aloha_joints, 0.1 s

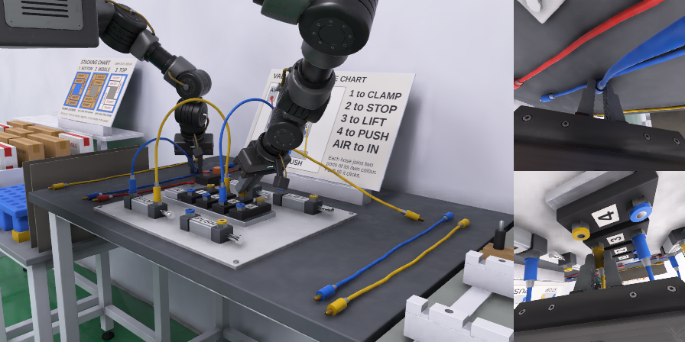R joints 64 48 -109 98 -20 5 50, 459 -186 59, 10 67 -74, -99 15 0, 15. L joints 73 1 -126 55 -60 -23 19, 620 185 11, 34 34 -88, -71 70 0, 14. Torso joints 882. Camera -284 -935 345, 70 67 -23, 69 -72 1
[1.279, 0.011, -2.197, 0.968, -1.044, -0.396, 0.330, 0.13, 1.119, 0.842, -1.896, 1.719, -0.357, 0.087, 0.865, 0.13, 0.882]

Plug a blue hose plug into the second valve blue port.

[1.275, 0.010, -2.200, 0.959, -1.039, -0.393, 0.325, 0.00, 1.125, 0.842, -1.897, 1.723, -0.369, 0.085, 0.871, 0.00, 0.882]
